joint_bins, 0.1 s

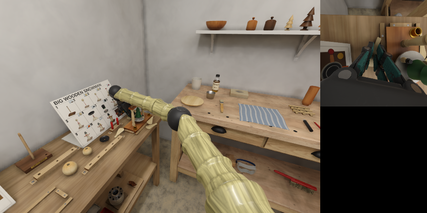R joints 85 25 98 50 58 96 98, 1032 -330 853, 11 -41 -91, -96 -27 0, 12. Torso joints 539. Base. Head -31 28. Camera 129 -47 1415, 76 -45 -48, -51 -86 0

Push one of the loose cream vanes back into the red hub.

128 128 128 129 128 127 126 26 128 128 128 128 128 128
